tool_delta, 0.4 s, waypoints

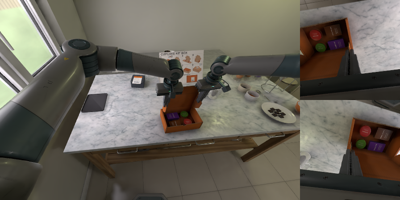R 307 501 502, -2 99 16, -98 1 -21, 2. L 92 502 467, -2 99 16, -99 0 -11, 2. Base. Camera 1577, 0 70 71, 100 0 0

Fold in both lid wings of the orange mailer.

R536504525500471512498 L536495523500471488498 B500500500
